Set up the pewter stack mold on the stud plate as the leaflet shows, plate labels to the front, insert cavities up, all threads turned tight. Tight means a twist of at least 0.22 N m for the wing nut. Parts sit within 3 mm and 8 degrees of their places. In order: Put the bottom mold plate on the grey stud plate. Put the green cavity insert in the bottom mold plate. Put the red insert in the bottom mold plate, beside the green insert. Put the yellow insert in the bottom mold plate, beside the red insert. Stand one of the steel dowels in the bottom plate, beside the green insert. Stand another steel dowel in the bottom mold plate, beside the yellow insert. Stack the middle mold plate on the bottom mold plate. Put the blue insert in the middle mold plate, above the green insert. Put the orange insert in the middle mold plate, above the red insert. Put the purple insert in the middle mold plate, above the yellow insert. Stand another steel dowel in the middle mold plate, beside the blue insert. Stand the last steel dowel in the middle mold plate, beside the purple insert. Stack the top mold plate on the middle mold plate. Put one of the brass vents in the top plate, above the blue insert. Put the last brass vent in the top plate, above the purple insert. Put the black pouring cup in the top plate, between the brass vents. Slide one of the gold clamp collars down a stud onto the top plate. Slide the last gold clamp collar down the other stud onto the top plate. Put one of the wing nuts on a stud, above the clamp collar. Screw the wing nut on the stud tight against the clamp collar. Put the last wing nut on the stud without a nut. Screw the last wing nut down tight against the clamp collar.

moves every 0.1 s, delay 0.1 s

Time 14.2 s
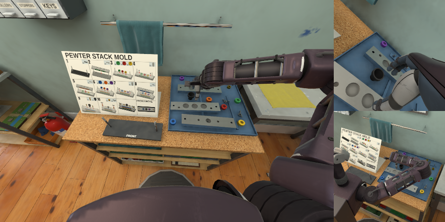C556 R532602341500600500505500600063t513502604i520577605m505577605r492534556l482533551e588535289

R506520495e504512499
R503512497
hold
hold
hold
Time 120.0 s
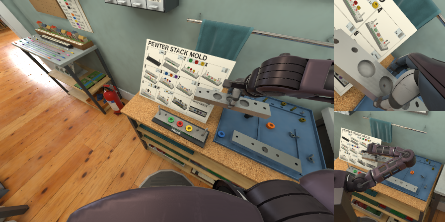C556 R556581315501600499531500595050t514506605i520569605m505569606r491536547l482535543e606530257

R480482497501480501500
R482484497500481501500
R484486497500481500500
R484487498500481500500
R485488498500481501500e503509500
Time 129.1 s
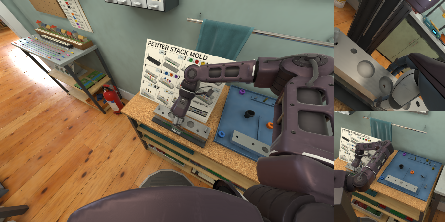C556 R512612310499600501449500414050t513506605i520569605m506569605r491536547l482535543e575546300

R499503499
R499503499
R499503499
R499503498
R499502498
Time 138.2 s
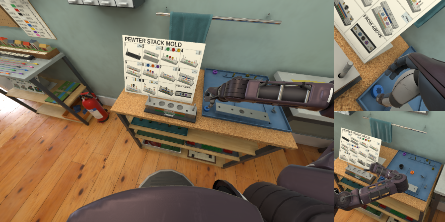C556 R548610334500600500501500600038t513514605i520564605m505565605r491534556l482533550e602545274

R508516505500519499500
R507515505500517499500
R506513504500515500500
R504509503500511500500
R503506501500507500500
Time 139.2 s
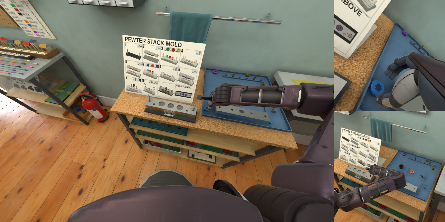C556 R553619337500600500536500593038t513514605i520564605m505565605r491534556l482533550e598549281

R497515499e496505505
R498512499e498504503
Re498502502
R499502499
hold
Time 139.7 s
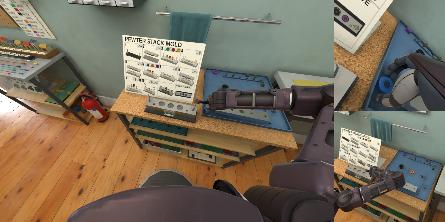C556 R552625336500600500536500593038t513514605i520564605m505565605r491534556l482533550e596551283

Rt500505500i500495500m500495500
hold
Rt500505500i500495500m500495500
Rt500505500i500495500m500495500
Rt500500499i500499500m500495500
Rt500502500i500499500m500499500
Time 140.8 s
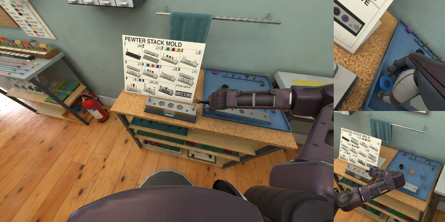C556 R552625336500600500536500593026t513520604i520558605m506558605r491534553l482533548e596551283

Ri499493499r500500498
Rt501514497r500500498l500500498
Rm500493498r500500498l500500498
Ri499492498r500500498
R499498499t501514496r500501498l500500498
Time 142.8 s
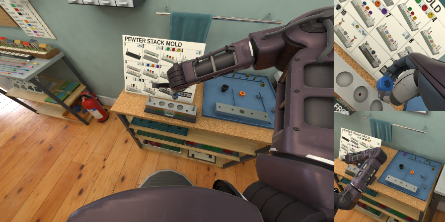C556 R504601338500600500515500599025t512520604i520558605m505558605r492536547l482535543e564528302

R464521500500495500500
R477519500
R487515499501498501500
R495508499501499501500
hold
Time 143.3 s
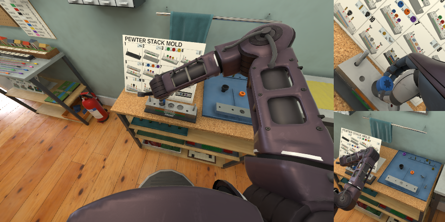C556 R491611338500600500509500600025t512520604i520558605m505558605r492536547l482535543e550535308

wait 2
R499499498
R499499497
R498500497
R498502498
R499504498
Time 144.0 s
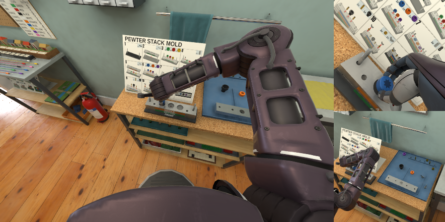C556 R490611338500600500509500600025t512520604i520558605m505558605r492536547l482535543e549536309

R500505499
R500505499
R499504499
R499503499
hold
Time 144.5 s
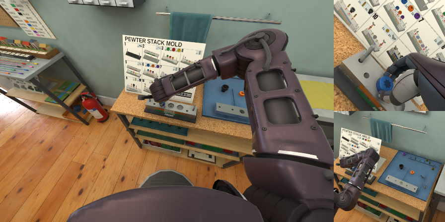C556 R490613337499600500509500600025t512520604i520558605m505558605r492536547l482535543e549538309

R499499499i499490497
hold
hold
hold
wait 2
Rt501512497i499493498m500494498
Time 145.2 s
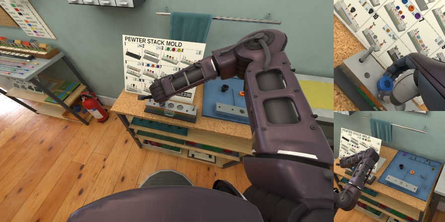C556 R490613337500600500509500600025t512520604i521557605m505558605r492536547l482535543e549538309

Rt500504500i500498500m500498500
Rt500499500i500501500m500501500
Rt500497500i500504500m500504500
Rt500495500i500506500m500505500
Ri499505500m500505500r500498502l501498502
Rr500498505l500498504
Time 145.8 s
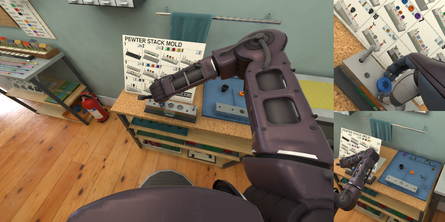C556 R490613337500600500509500600032t512517605i521562605m505561605r492536547l482535543e549538309

Rr500499504
Rl500500502
Rt501500500r500500502l501500501
Rl501500501
Rr500500502l500500501
Rr500500502l500500501
Rl500500501
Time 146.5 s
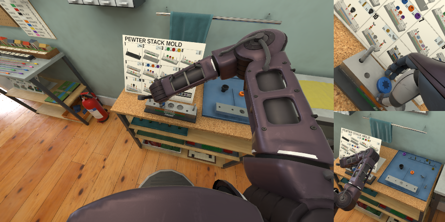C556 R490613337500600500509500600038t513514605i520564605m505565605r492534553l482533548e549538309

R502494500r500500502l500500501e501492498
R507484501500501499500t500499500i500501500m501501500l500500502e503480495
R519477503e515473490
R533474506500502500500i500501500m500501500e531476486
R545476509e543482482
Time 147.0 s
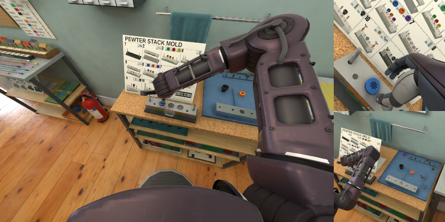C556 R496607338500600501510499600039t513513605i520565605m506565605r492534555l482533550e551531307

R551477511499502500500e547486479
R553479511499502500500e546490476
R552480511500502499500e543493474
R552481511500502499500e545503473
R552482511500503499500e543509473
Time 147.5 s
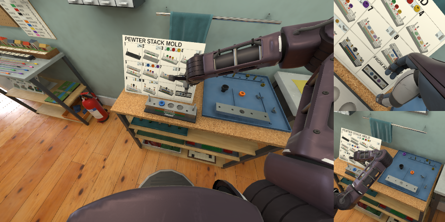C556 R522596344500600500513500599040t513513605i520565605m505566605r492534555l482533550e574524296

R553487511500503500500e539512473
R553494511500502500500e535518475
R553503511500502499500
R554511512500503499500
R552516512e522525481
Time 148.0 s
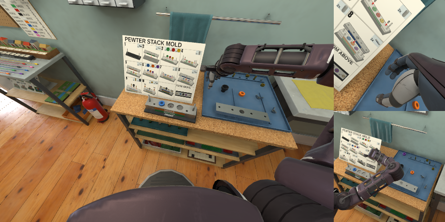C556 R550593350500600499517501598040t513513605i520565605m505566605r492534556l482533550e593532282

R552519511500502499500e519523482
R552520510501503499500
R551519511501503500500
R551520511500502500500
R551521511500502499500
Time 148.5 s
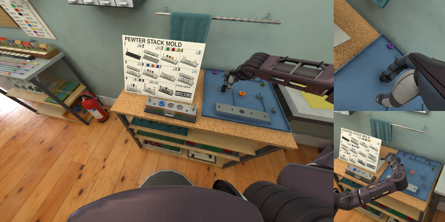C556 R577603356500600499521501598040t513513605i520565605m505566605r492534556l482533550e601542275

R551522510501503499500
R551522510
R548521510500502500500
R541518509500502500500
R531514508501502499500
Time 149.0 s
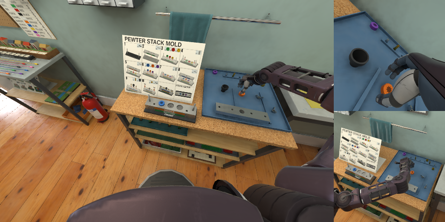C556 R604615362500600499525501597040t513513605i520565605m505566605r492534556l482533550e602549275

R522510505
R512505503
hold
hold
R499499499
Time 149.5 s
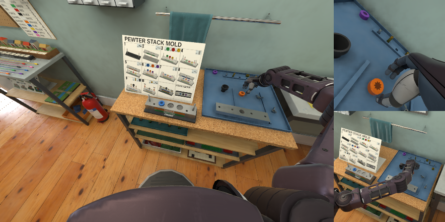C556 R612619364501600500526500597040t513513605i520565605m505566605r492534556l482533550e600553278

hold
R498501499
R496507499
R495513499
R496514499
R497511500
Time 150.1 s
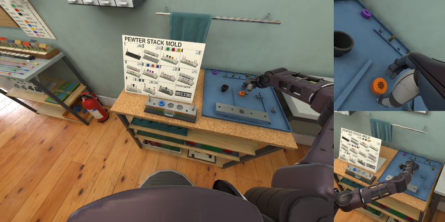C556 R611621364501600500526500597040t513513605i520565605m505566605r492534556l482533550e600554278

R498506500
R499501499
hold
Rt500506500i500495500m500495500
hold
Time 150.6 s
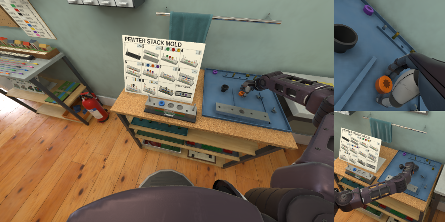C556 R611625364501600500526500597039t513513605i520565605m505566605r492534556l482533550e599556279

Ri500495500m500495500
Rt500505500i500495500m500495500
Rt500505500i500495500m500495500
Rt500500499i500500499m500495500
Rt500505498i500498499m500499499
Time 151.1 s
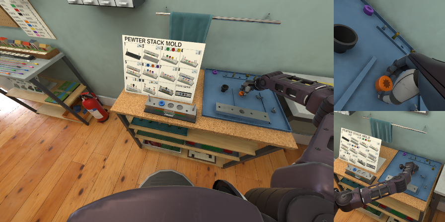C556 R611625364501600500526500597027t513519605i520559606m505558606r492534556l482533550e599556279

Rt501513497i499495499m500497498r500500498l500500498
Rt502519496i499492499m500494498l501500498
Rt501514497i499493499m500494498r500500497
Rt501512497i499492498l501501498
Rt501512497r500500498
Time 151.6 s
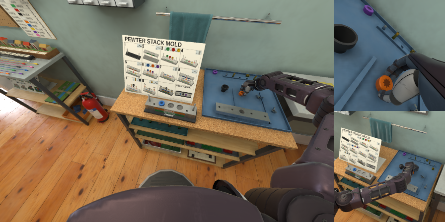C556 R611625364501600500526500597025t513521604i520559605m505558605r492534553l483533548e599556279

Rt501513497r500500498l500500498
hold
Rt501514497m500493498r500500498l500500498
Rt501515496i499492498r500500498
R496493498r500500498l500500498
R492484497500499500500t502516496r500501498l500501498
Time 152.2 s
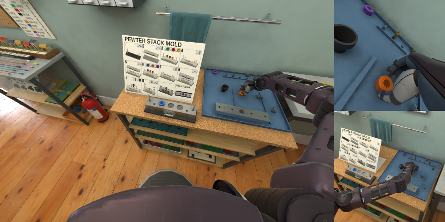C556 R611625364501600500526500597025t512521604i520559605m505558605r492534550l482533545e599556279

R480476494500497500500
R466473490500496501500i499491498
R456474487500494501500r499501499l500501499e508485486
R450476486500493500500t502518495m500492497e506487489
R447479485500493500500e503489494
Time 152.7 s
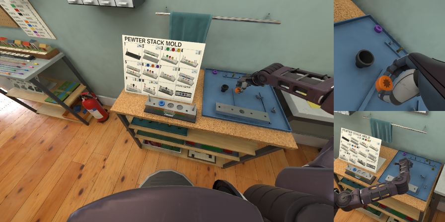C556 R596613360500600500519500598025t512521604i521559605m505558605r492535547l482535543e602550274

R447480485500493500500i498490498r500501499e501490497
R447482485499492500500
R445482485499492500500
R445484485499493501500
R445484485500493501500
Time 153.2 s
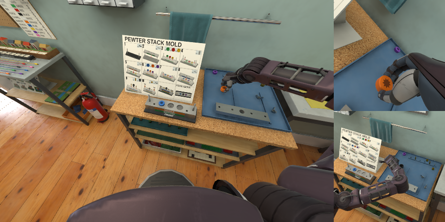C556 R569603353501600500507500600025t512521604i520559605m505558605r492536547l482535542e603545273

R446486485500492500500e490489513
R445487485499492500500e486486517
R444492485499492500500
R445498485500492501500
R446505485500492501500
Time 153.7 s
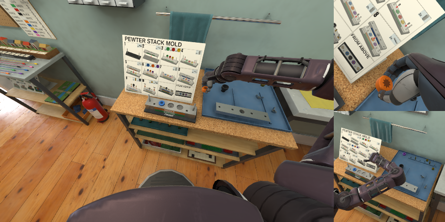C556 R542598345501600500493500600025t512521604i520559605m505558605r492536547l482535542e597539280

R445511484500493500500
R446514485500493500500e469499529
R447515485500493500500
R451516486500493500500
R457517487500494501500
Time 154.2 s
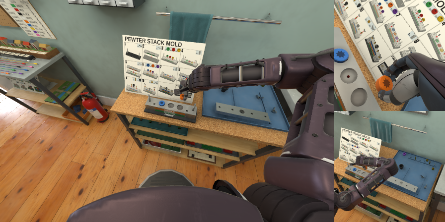C556 R514604338501600500481500598025t512521604i520559605m505558605r492536547l482535542e583539294

R467515491500495501500
R479513494
R489509496500498500500
hold
R498500499
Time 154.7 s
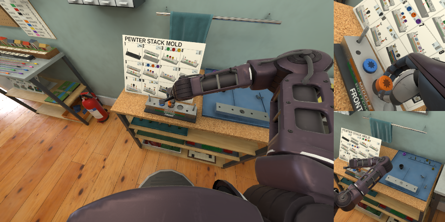C556 R502611335500600500474500597025t512521604i520559605m505558605r492536547l482535542e572544302

hold
Rt503518495
hold
R500500498
R500501498
R500502498
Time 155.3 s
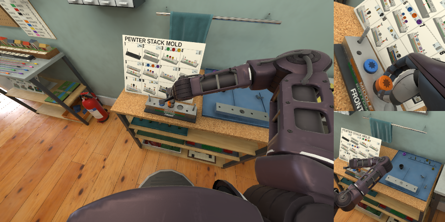C556 R502611334500600500474500597025t513521605i520559605m505558605r492536547l482535542e572545302

R499503499
R499504499
R499505499
R499505499
R499504499
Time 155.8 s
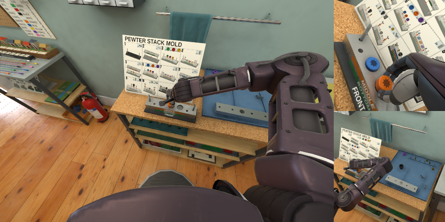C556 R502613334500600500474500597025t513521605i520559605m505558605r492536547l482535542e572546302

hold
R499499499
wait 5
Rt502516496i499491498m500493498
Rt501507498i499496499m500497499
Rt500499500i500501500m500501500
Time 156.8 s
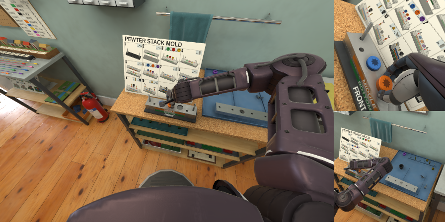C556 R502613334500600500474500597025t513521605i520559606m505558605r492536547l482535542e572547303

Rt500498500i500503500m500503500
Rt500496500i500504500m500505500
Rt500495500i500505500m500506500r500500501l500500502
Ri500503500m500503500r500498505l500499502
Rr500499504l501498505
